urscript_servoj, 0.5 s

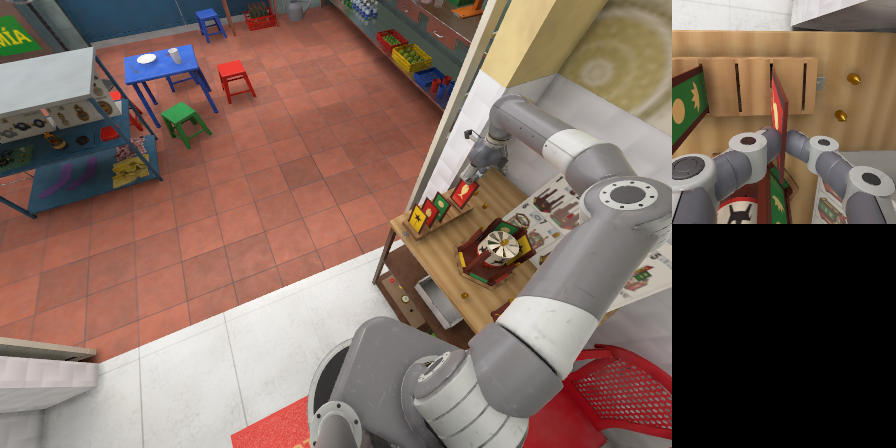R joints 27 70 61 66 141 -85 -87, 792 -2 199, 7 -6 -100, 78 -62 9, 0, tips 0 -13 175, 30 113 166, 0 8 178, -30 114 166. Torso joints 858. Base. Camera 23 184 924, 47 22 -86, 41 -91 -1
servoj([0.4780, 1.2176, 1.0638, 1.1486, 2.4540, -1.4845, -1.5114])
rq_move(255)
set_thumb([0.000, -0.013, 0.175])
set_index([0.030, 0.113, 0.166])
set_middle([0.000, 0.008, 0.178])
set_ring([-0.030, 0.114, 0.166])
set_torso([0.858])
set_base([0.000, 0.000, 0.0000])

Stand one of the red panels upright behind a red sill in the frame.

servoj([0.5531, 1.0393, 1.0746, 1.2359, 2.6131, -1.5684, -1.1880])
set_thumb([0.000, -0.005, 0.172])
set_index([0.030, 0.098, 0.175])
set_middle([0.000, -0.005, 0.172])
set_ring([-0.030, 0.098, 0.175])
set_base([0.000, 0.000, 0.0003])
